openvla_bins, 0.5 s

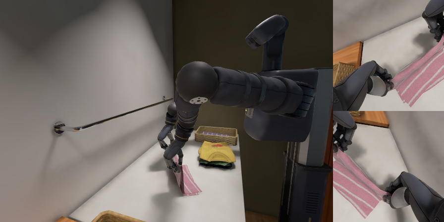R 17 211 933, 33 92 22, -89 38 -24, 0, tips 15 36 125, 21 49 125, 4 49 126, -12 46 120, -27 49 109. L 51 245 737, 34 92 21, 94 -34 -2, 0, tips 16 -41 124, 23 -53 126, 4 -51 125, -12 -48 120, -27 -49 109. Base. Camera 492, -3 -98 -18

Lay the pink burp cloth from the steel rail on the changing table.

98 159 128 128 127 133 0 128 128 128 128 128 128 128 128 128 128 128 128 128 128 128 99 159 128 128 126 133 0 128 128 128 128 128 128 128 128 128 128 128 128 128 128 128 128 128 128
